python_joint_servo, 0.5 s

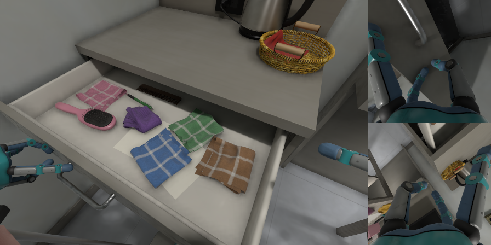R joints 40 44 -83 142 -10 -93 84, 345 -130 238, 77 18 -61, 59 15 79, 16, tips 0 -15 123, 96 0 109, 0 15 123, -96 0 108. L joints -54 34 -7 112 -32 -3 74, 156 419 53, 78 -1 -63, -61 -26 -75, 12, tips 0 14 123, 96 0 109, 0 -11 122, -96 0 109. Torso joints 448. Base. Head 31 49. Camera 142 41 408, 56 34 -75, 52 -85 0
right.servo_j([0.700, 0.764, -1.441, 2.485, -0.176, -1.627, 1.472])
right.gripper.move(0.016)
right.move_thumb(0.000, -0.015, 0.123)
right.move_index(0.096, 0.000, 0.109)
right.move_middle(0.000, 0.015, 0.123)
right.move_ring(-0.096, 0.000, 0.108)
left.servo_j([-0.946, 0.596, -0.127, 1.959, -0.553, -0.046, 1.297])
left.gripper.move(0.012)
left.move_thumb(0.000, 0.014, 0.123)
left.move_index(0.096, 0.000, 0.109)
left.move_middle(0.000, -0.011, 0.122)
left.move_ring(-0.096, 0.000, 0.109)
torso.move(0.448)
base.move(0.000, 0.000, 0.000)
head.move(0.548, 0.849)

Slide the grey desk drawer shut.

right.servo_j([0.700, 0.765, -1.441, 2.485, -0.176, -1.626, 1.472])
right.move_index(0.097, 0.000, 0.109)
right.move_ring(-0.097, 0.000, 0.109)
left.servo_j([-0.882, 0.587, -0.136, 1.943, -0.547, -0.070, 1.288])
left.gripper.move(0.020)
left.move_thumb(0.000, 0.014, 0.124)
left.move_index(0.096, 0.000, 0.108)
left.move_middle(0.000, -0.020, 0.125)
left.move_ring(-0.096, 0.000, 0.108)
head.move(0.546, 0.846)
